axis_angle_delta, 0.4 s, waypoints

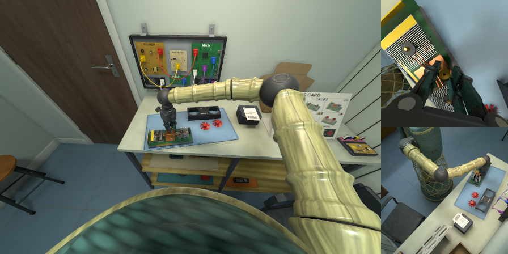R 622 294 71, -1 0 -100, 90 -44 -1, 28. Camera 126 22 680, 65 18 -74, 27 -96 0

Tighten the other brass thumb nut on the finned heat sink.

position: 0.0 0.0 0.0; rotation: 0.00 0.00 -1.00 20.6; gripper: 1.9
